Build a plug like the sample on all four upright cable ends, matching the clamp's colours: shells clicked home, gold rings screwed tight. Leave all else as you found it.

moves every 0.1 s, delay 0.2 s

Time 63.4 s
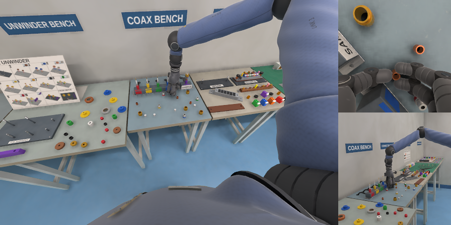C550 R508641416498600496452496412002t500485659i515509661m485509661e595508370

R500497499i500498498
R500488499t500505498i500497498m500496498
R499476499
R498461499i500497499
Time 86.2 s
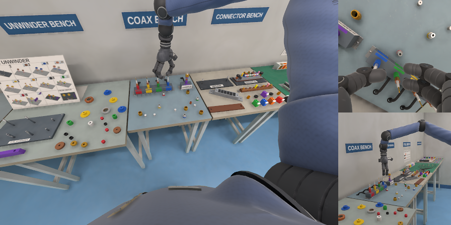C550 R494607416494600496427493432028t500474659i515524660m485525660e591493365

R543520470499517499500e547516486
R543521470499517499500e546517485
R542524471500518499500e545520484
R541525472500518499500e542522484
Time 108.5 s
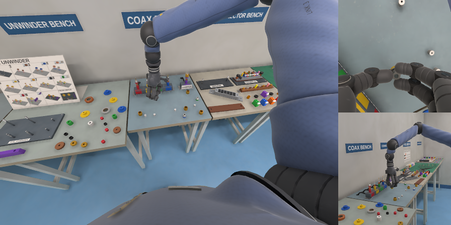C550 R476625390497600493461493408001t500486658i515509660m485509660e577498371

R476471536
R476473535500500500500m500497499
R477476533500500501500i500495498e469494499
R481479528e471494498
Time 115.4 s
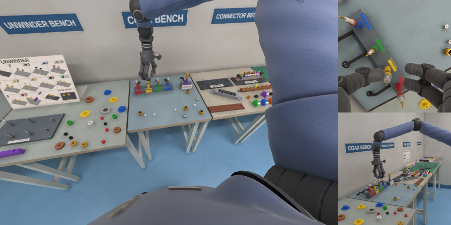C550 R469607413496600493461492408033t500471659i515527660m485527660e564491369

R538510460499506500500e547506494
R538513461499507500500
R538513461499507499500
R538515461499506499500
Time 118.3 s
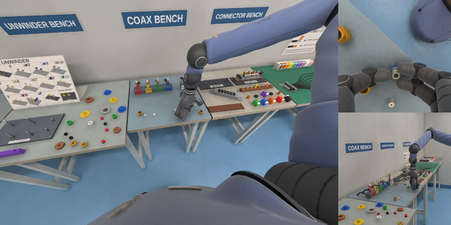C550 R522639359495600495434493425008t500483659i515513660m485513660e625510357

Rt500500499i500499499m500500499
Rt500503498i500499499m500500499
R499498500t500505497i500499498m500499499
R497490504i500498498m500498499
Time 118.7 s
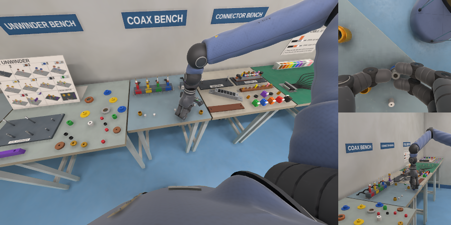C550 R522639359495600495434493425003t500483659i515509660m485509660e625510357

R495481510t500505498i500496498m500497499
R490474522500499499500t500504499m500497499
R485472532500498499500e487485502
R481473538500498500500i500495498e483485503
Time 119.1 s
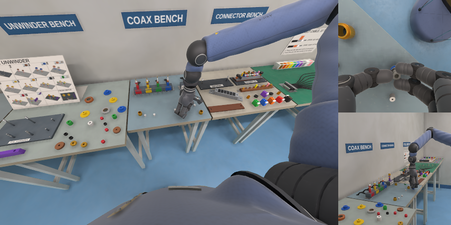C550 R521635362495600495434493425001t500486657i515510659m485509659e625508356

R480474541500498500500m500498499e482487505
R481476542500498500500e480488506
R481477542500497500500e478489507
R480478543e476491508
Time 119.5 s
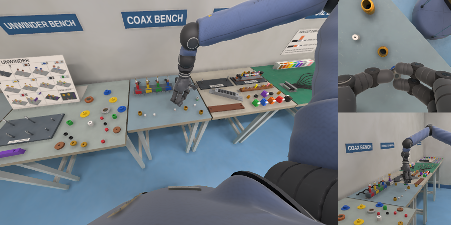C550 R515624377495600494436493423000t500487658i515510660m485508659e618501358

R480478543500498500500e473492509
R480479544501497500500e472492509
R480480543501497501500e471492508
R480480544501498500500
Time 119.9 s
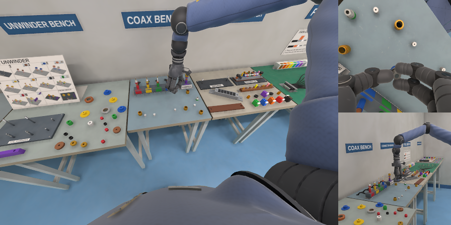C550 R507615395495600493439491421000t500487658i515510660m485508659e607496361

R480481542501498500500
R481482539501498500500
R484485535501498500500
R488488526e476497505
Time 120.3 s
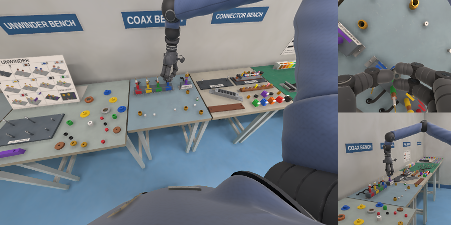C550 R499608414495600492442491419000t500487658i515510660m485508659e594493364

R492492516501499500500e483498503
R496495507
hold
hold
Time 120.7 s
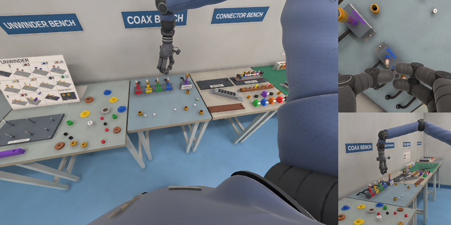C550 R494603425495600492444491418000t500487658i515510660m485508659e584491366

R502500502
R505502504
R506503505
R505504504
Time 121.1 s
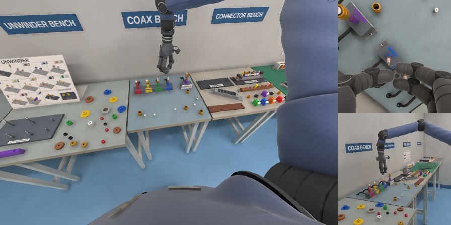C550 R494603427495600493444491417000t500487658i515510660m485508659e583491366

R503504502
R500504499
R499505498
R499507499
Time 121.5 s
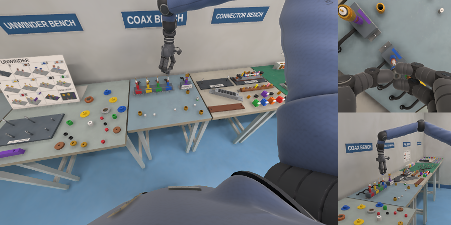C550 R497605429495600493444491417000t500487658i515510660m485508659e584492366

R499510499
R499512499
R499514498
R499514499
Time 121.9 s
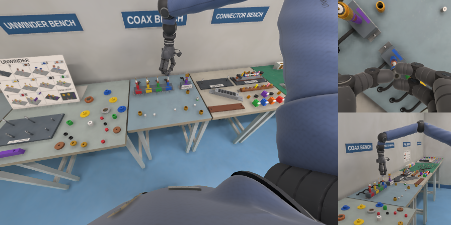C550 R497609429495600493444492417000t500487658i515510660m485508659e584494367

R499512499
R499509499e498506503
R499505499
R499504499i500495498m500499500
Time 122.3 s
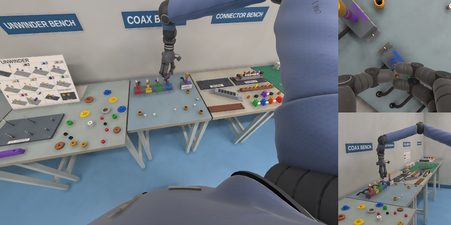C550 R497615429495600493444491417000t500487658i515510660m485508659e584498369

R499505499t500502499
R499507499t500503499
R499510499
R499514499
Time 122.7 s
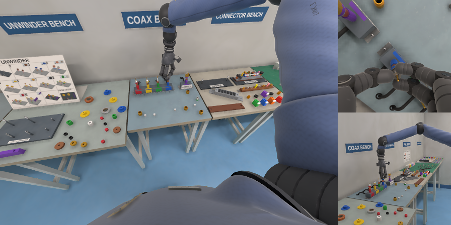C550 R497617429495600493444492417000t500487657i515510659m485507659e584499370

R499516499t500504500m500498500
R498518499t500504500
R498518499
R498517498499500500500
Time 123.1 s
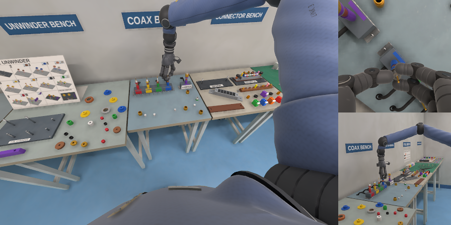C550 R497618430495600494444492417000t500487656i515510658m485507658e584500371

hold
hold
R498511498
R498505498
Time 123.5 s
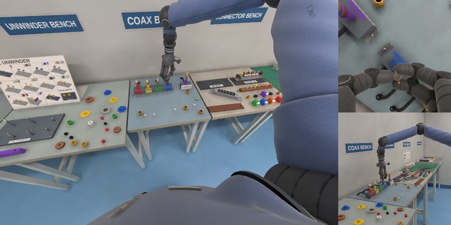C550 R497618430495600493444491418000t500487655i515510657m485506658e584500371

R498500498
R498496498
R497495498
R497495498
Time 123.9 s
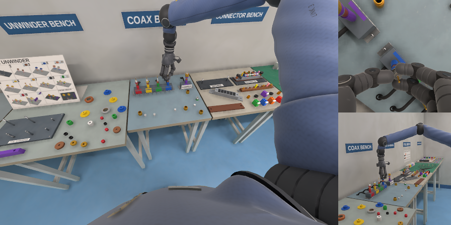C550 R497617429495600493444491418000t500488656i515510658m485506659e584500370

hold
R498496499t500504498m500500499
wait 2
R499498499
hold
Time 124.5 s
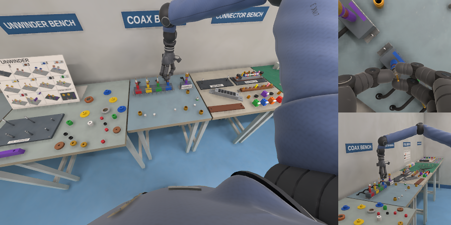C550 R497617428495600493444491418000t500487658i515510660m485506659e585499369

hold
hold
R499498499t500504497i500494496m500500501
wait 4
Rt500502499i500497498
R498497499t500499500i500501500
R498496499t500498500i500502500m500502500
Rt500497500i500503500m500504500
R498497499t500496500i500503500m500505500
R499497499t500492500i500509499m500512500
R504491496t500487501i500516499m500517501
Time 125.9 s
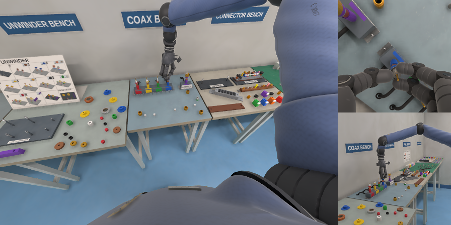C550 R497616428495600493444491418003t500485658i515512661m485508660e585499369

R512486492t500491500i500515499
R525484484t500495500i500507500
R537488477m500503500
R542494474500498500500i500499500e543496483
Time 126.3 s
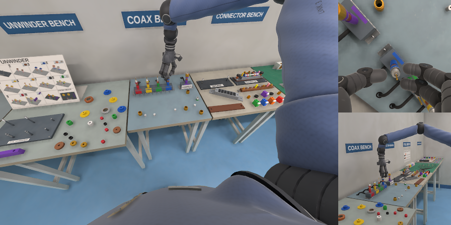C550 R499613427495600493444491418029t500474659i515526660m485523660e588497368

R543499473500495499500i500499500
R543502473500494499500
R543505473500495499500
R543509474500495499500
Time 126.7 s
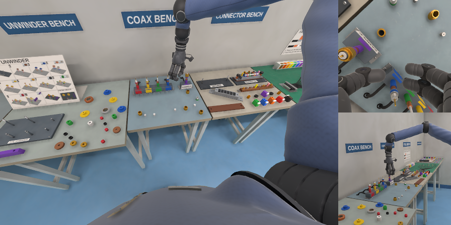C550 R515610418495600494447492416032t500472658i515527660m485526660e605495361

R542511474500494500500e538506481
R541514475500494500500
R538518476500495499500
R532523480500495499500
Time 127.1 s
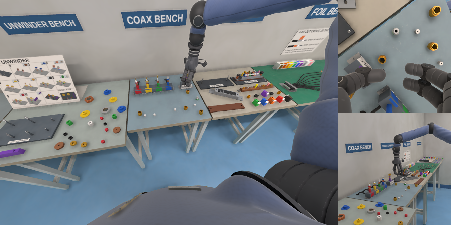C550 R533614407496600494454493412032t500472658i515527660m485526660e623497352

R524524485500495499500
R514521491
R506515495
R501508497
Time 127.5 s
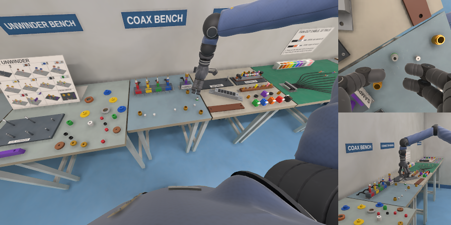C550 R547624399497600494460493408032t500472658i515527660m485526660e635502346

hold
hold
hold
hold
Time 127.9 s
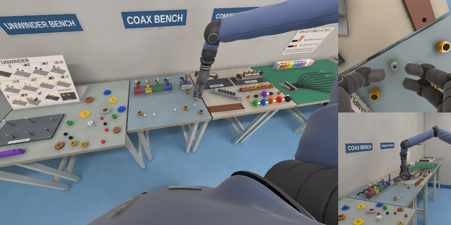C550 R549628398497600494461493408032t500472658i515527660m485526660e636505346

R499507499t500504500i500496500m500495499e499503502
R499515499t500505500e498508505
R499519499i500495500m500495500e499511506
R499517499t500503500i500495500m500495500
R499513498t500502500i500495500m500495500
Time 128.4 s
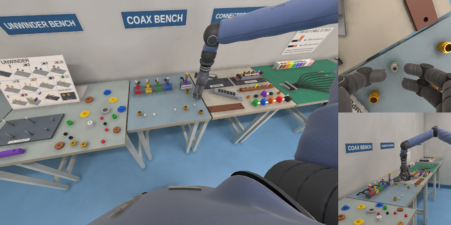C550 R549632398498600494461493408026t500475658i515524660m485523660e636506348

R499508499t500503500i500495500m500495500e505514502
R499503499t500503500i500495500m500495500e505513501
R500501498t500504500i500495500m500495500e503508501
R499498499500499500500t500504500i500495500m500495500e502502500
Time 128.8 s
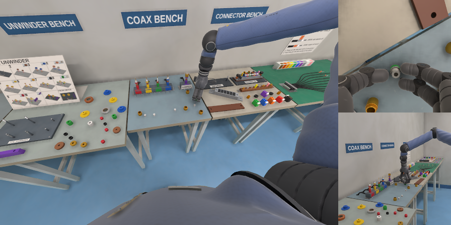C550 R549638398498600494461493408017t500478659i515519660m485517660e636510349

R499498499t500504500i500495500m500495500e501501500
R499499499500500500500t500504500i500495500m500495500
Rt500504500i500495500m500495500
Rt500500499i500500501m500499500
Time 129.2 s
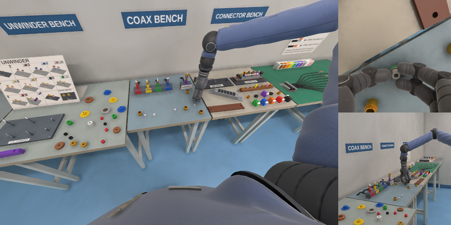C550 R549638398497600494462493408007t500483659i515513660m485511660e636511349

Rt500501498i500499499m500500499
R498497499t500503497i500498498m500499498
R494489501t500505497i500497497m500498498
R487480503t500504498i500497498
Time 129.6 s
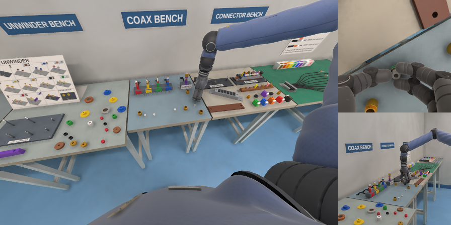C550 R549638398497600494461493408004t500484659i515511660m485509660e636511349

R474472507t500504499i500497499m500497499
R462469511e470483514
R456470514499500500500i500496499e462483518
R454472514e461485518
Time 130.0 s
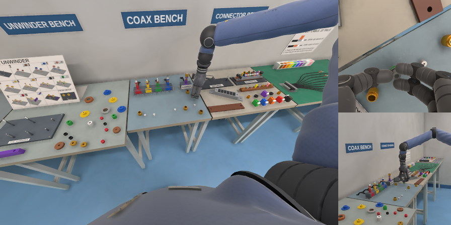C550 R543632400497600494461493408000t500486657i515510659m485508659e632508351

R453474515i500495498m500498500e460486517
R452475515
R452476514
R452477514
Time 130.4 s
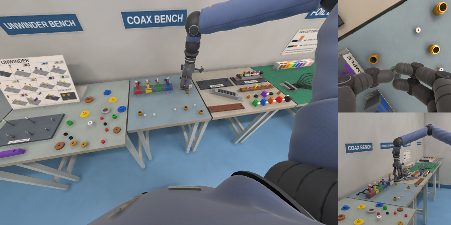C550 R525620406497600493461492408000t500487658i515510660m485507659e616500358

R451478515500500500500e455491514
R452479515e454491512
R450479515500500501500e453493511
R452481514e454496510
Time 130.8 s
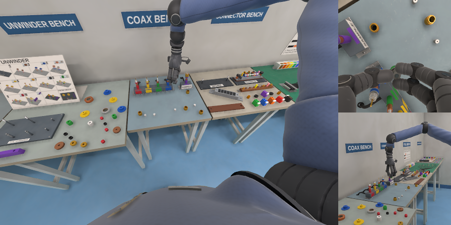C550 R505611412497600492461492408000t500487658i515510660m485507659e598495364

R454483514e454497509
R459487512500500500500e458500508
R468493509e467502506
R479498505
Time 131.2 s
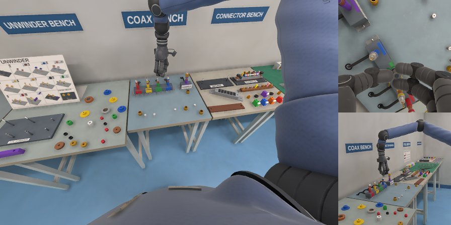C550 R486604419497600492461491408000t500487658i515510660m485507659e579492367

R490499502
hold
hold
hold
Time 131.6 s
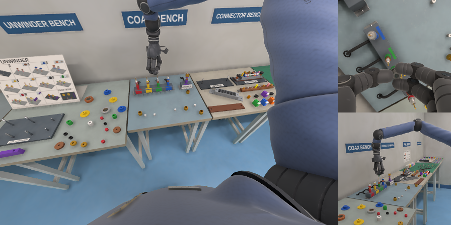C550 R476602422497600491461491408000t500487658i515510660m485507659e569492369

R502500502
R504502505
R505504506
R504504505
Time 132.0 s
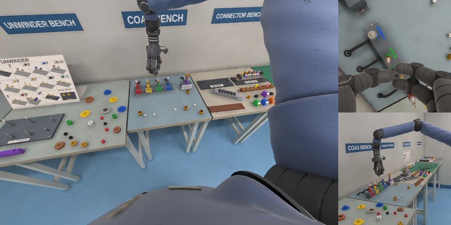C550 R476602423497600492462491408000t500487658i515510660m485507659e569492369

R502504502
R500504500t500504499i500495497m500498499
R499506499
R499507499
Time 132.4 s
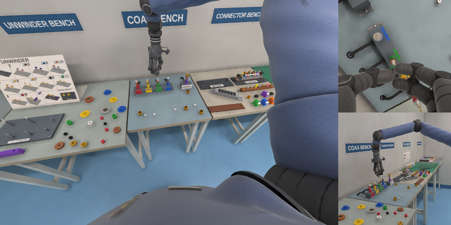C550 R478605425497600492461491408000t500487658i515510660m485507659e569493370

R499510498
R500512498
R500514499
R500515499
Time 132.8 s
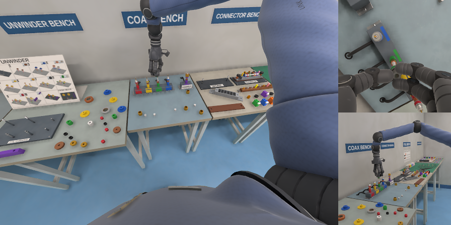C550 R478608425497600492462491408000t500487658i515510660m485507659e569496371

R499513498
R499509499
R499504499
R499504499t500503499
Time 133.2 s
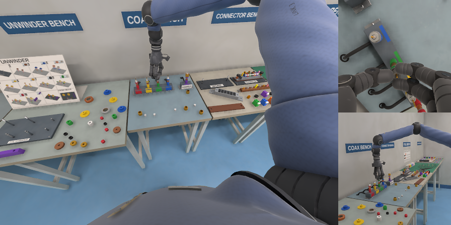C550 R478615425497600492461491408000t500487658i515509660m485507659e569499372

R499505498t500502499m500499500
R499507498e498505502
R498510498t500502500e497506503
R498513498t500504499i500496499m500498499e497509504
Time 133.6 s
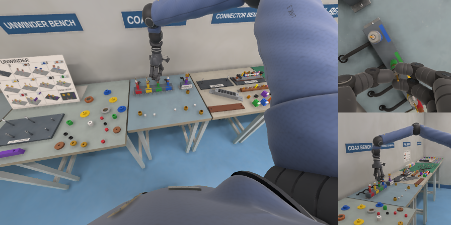C550 R478617425497600492461491408000t500487658i515509659m485506659e570501373

R499516499e498511504
R499518498
R498517498
hold
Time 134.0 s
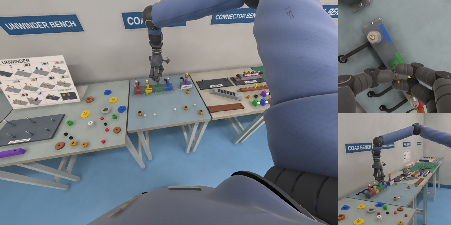C550 R478618426496600492461492408000t500487655i515510657m485506657e569501374

hold
R498510498
R498505498
R498500498
R498496498
